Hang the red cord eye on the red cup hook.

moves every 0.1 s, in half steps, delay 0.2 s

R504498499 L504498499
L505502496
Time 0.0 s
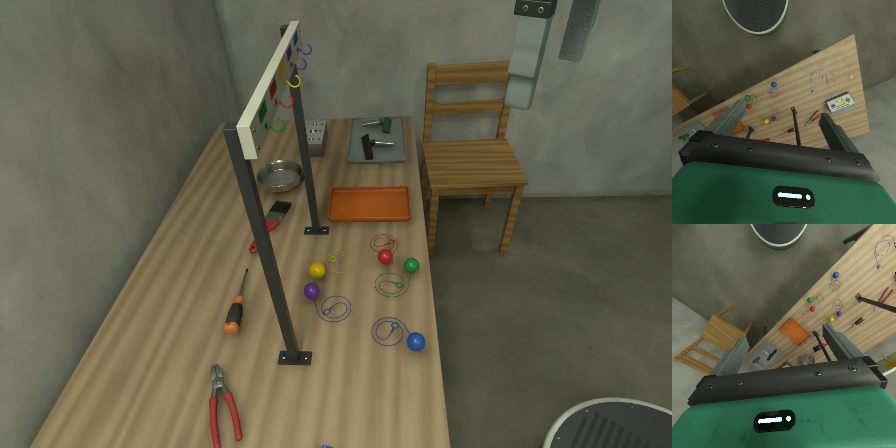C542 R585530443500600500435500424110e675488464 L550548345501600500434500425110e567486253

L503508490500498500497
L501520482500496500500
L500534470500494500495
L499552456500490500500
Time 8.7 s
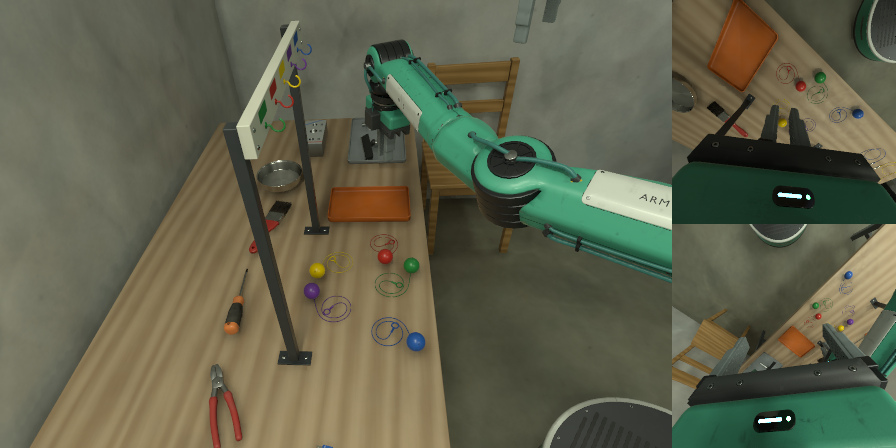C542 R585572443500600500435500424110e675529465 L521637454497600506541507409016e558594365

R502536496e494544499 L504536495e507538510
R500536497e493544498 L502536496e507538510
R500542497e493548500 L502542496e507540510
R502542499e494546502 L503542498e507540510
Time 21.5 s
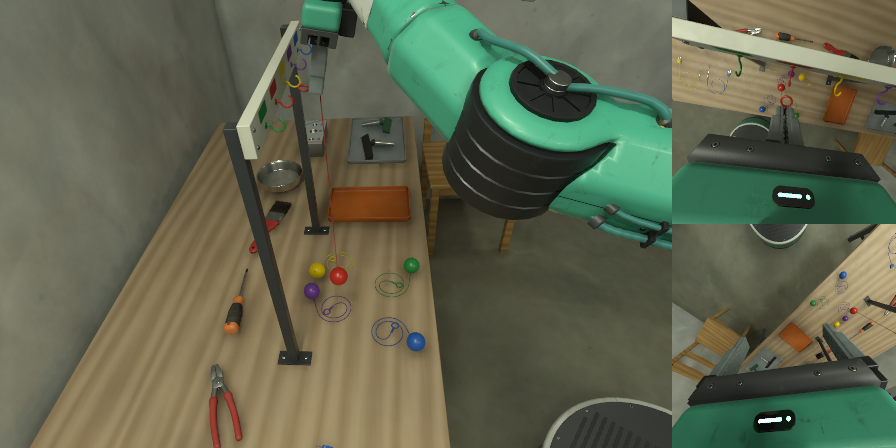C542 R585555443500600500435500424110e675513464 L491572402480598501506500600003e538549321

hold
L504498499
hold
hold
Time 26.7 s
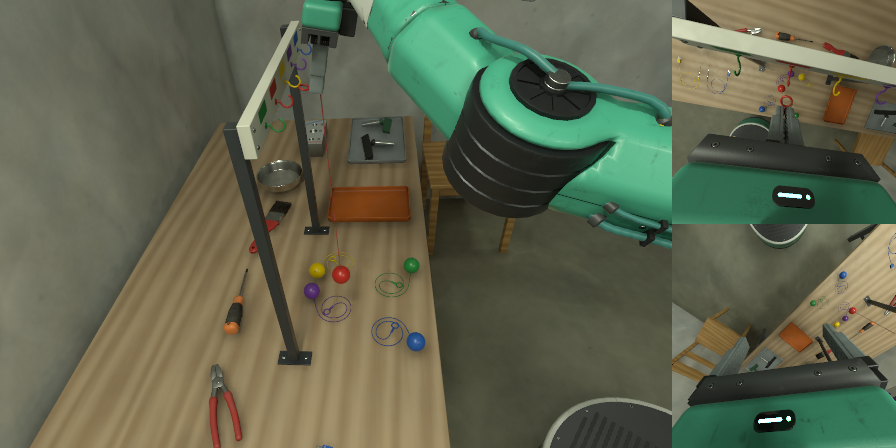C542 R585555443500600500435500424110e675513464 L491572403480598501506500600003e538549321

hold
hold
hold
hold
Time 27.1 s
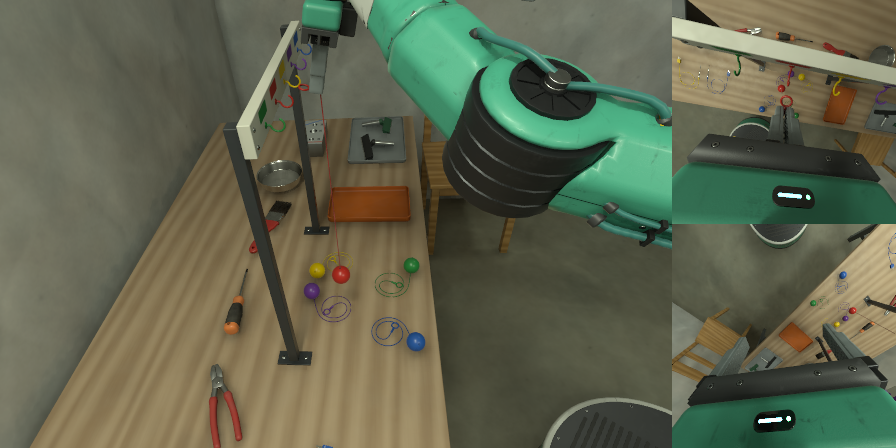C542 R585555443500600500435500424110e675513464 L491572403480598501506500600003e538549321

hold
hold
hold
hold
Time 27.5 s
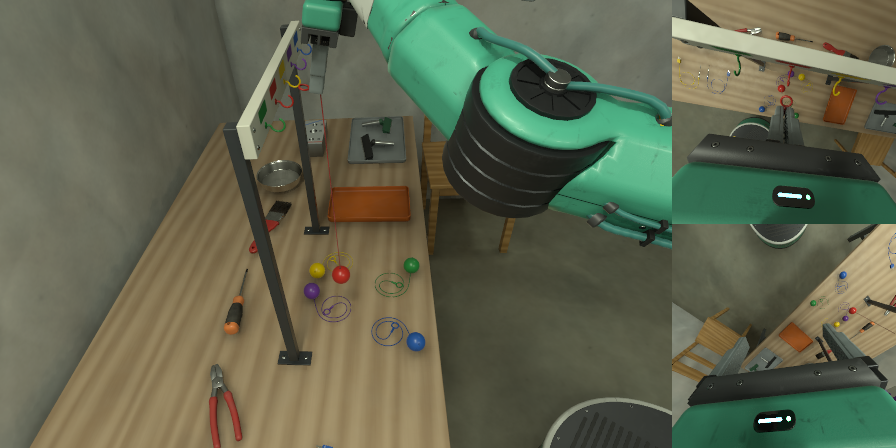C542 R585555443500600500435500424110e675513464 L491572403480598501506500600003e538549321

hold
hold
hold
hold
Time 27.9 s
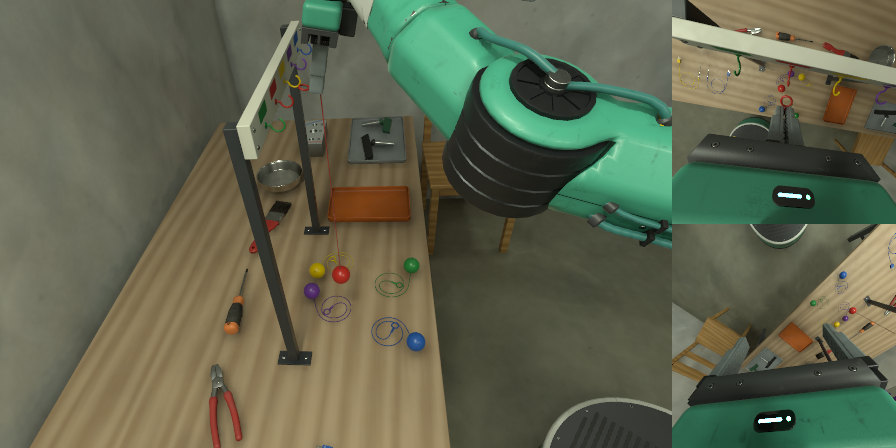C542 R585555443500600500435500424110e675513464 L491572403480598501506500600003e538549321

hold
hold
hold
hold
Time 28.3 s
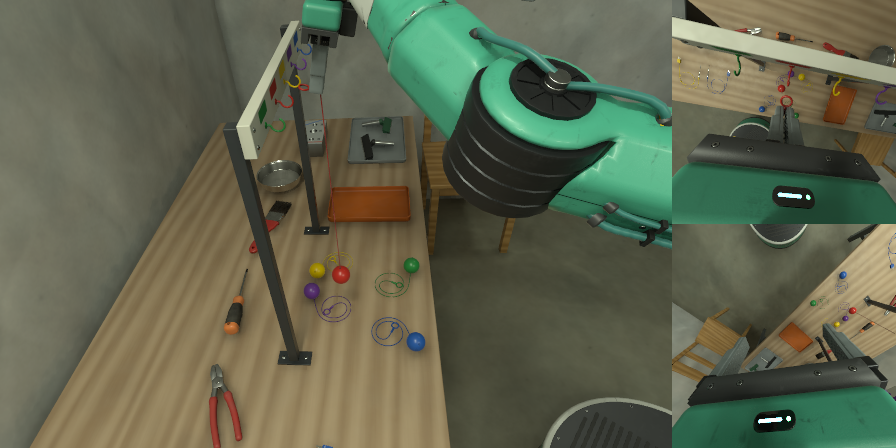C542 R585555443500600500435500424110e675513464 L491572403480598501506500600003e538549321

hold
hold
hold
hold
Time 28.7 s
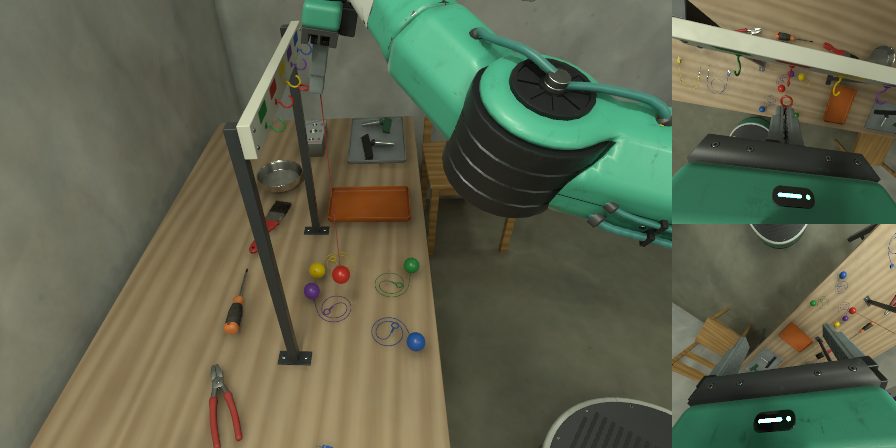C542 R585555443500600500435500424110e675513464 L491572403480598501506500600003e538549321

hold
hold
hold
hold
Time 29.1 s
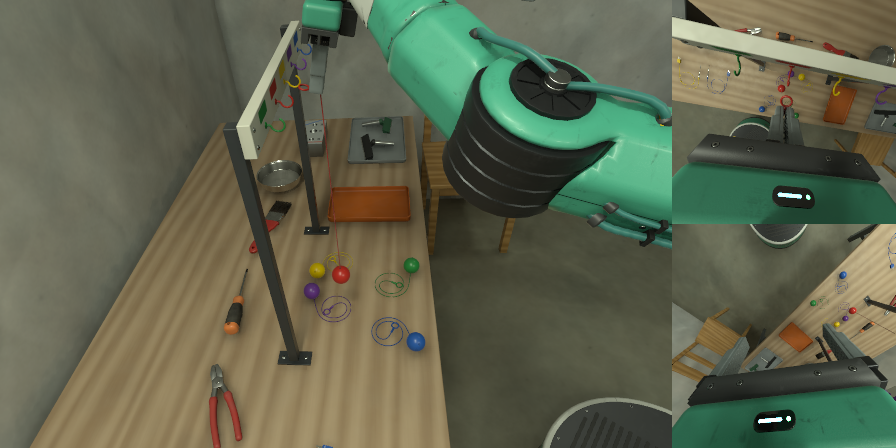C542 R585555443500600500435500424110e675513464 L491572403480598501506500600003e538549321

hold
hold
hold
hold
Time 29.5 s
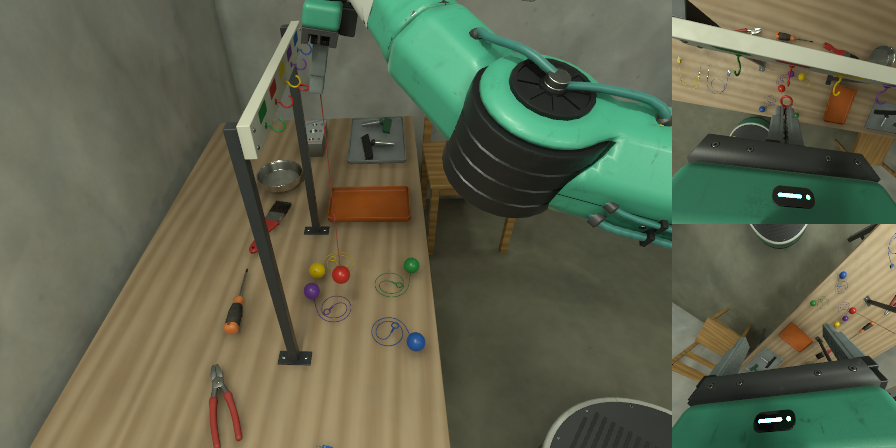C542 R585555443500600500435500424110e675513464 L491572403480598501506500600003e538549321

hold
hold
hold
hold
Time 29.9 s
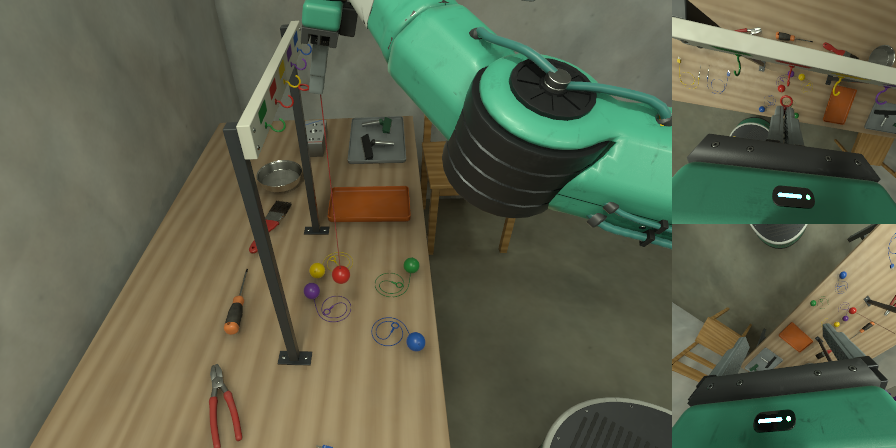C542 R585555443500600500435500424110e675513464 L491572403480598501506500600003e538549321

hold
hold
hold
hold
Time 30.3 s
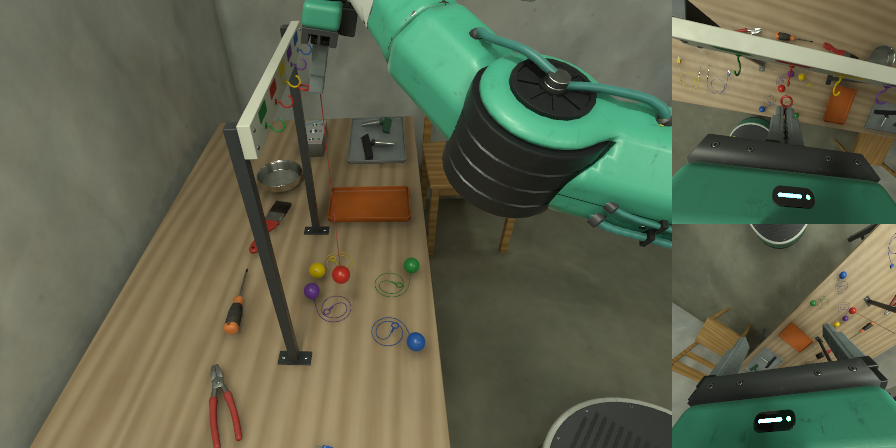C542 R585555443500600500435500424110e675513464 L491572403480598501506500600003e538549321

hold
hold
hold
hold
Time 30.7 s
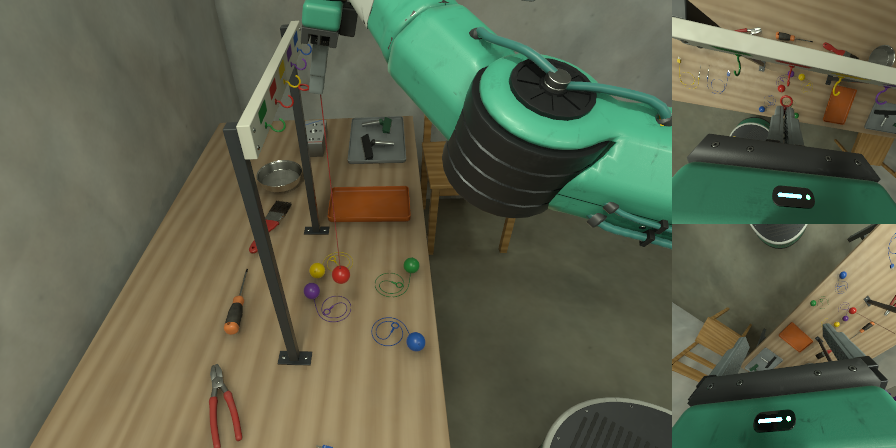C542 R585555443500600500435500424110e675513464 L491572403480598501506500600003e538549321

hold
hold
hold
hold
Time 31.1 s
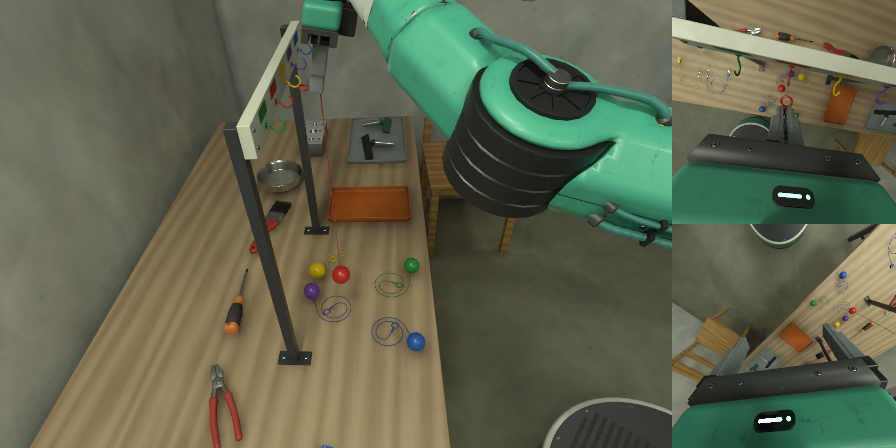C542 R585555443500600500435500424110e675513464 L491572403480598501506500600003e538549321

hold
hold
hold
hold
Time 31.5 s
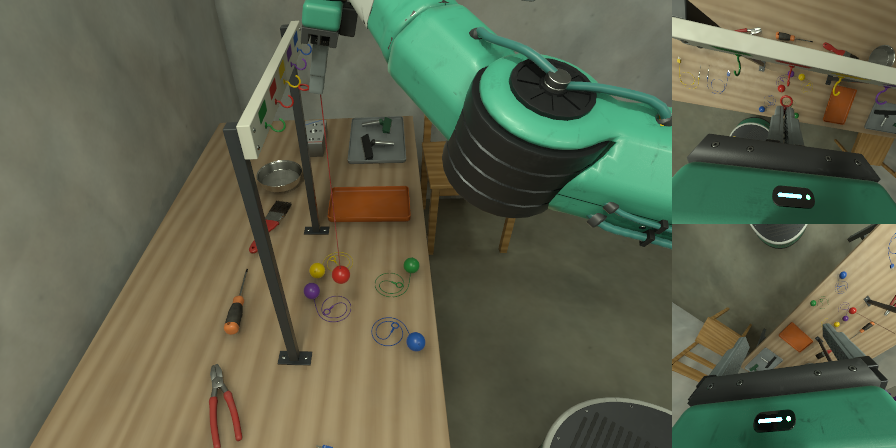C542 R585555443500600500435500424110e675513464 L491572403480598501506500600003e538549321

hold
hold
hold
hold
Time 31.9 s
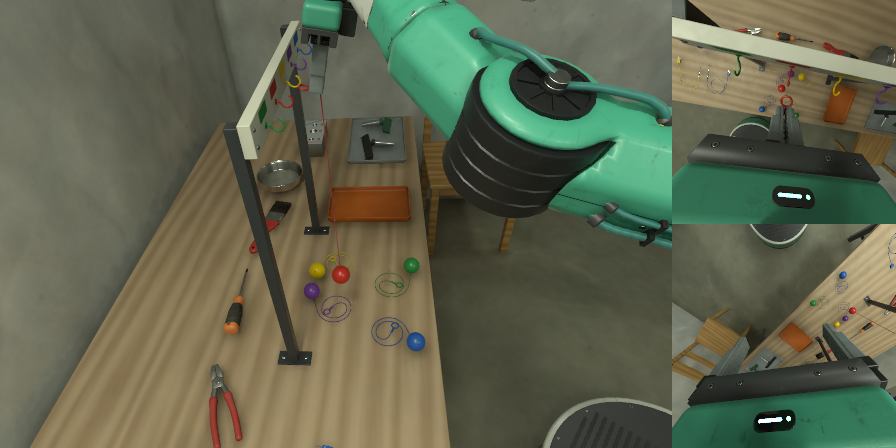C542 R585555443500600500435500424110e675513464 L491572403480598501506500600003e538549321

hold
hold
hold
hold
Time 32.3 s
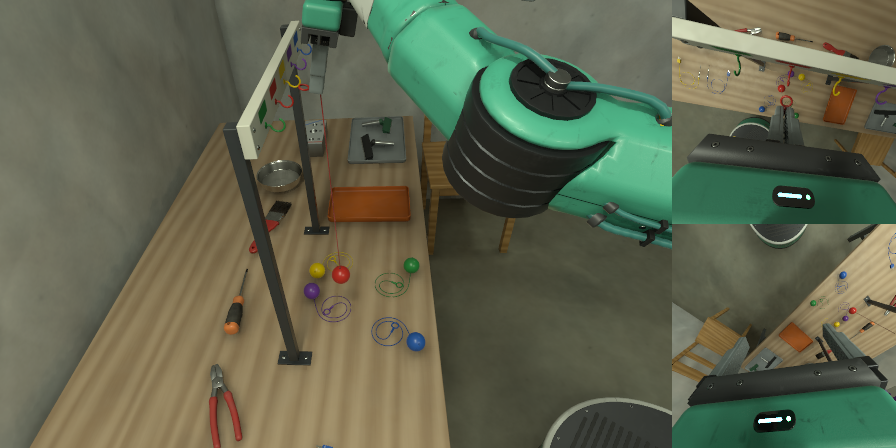C542 R585555443500600500435500424110e675513464 L491572403480598501506500600003e538549321

hold
hold
L502498499500502500500
L497498500
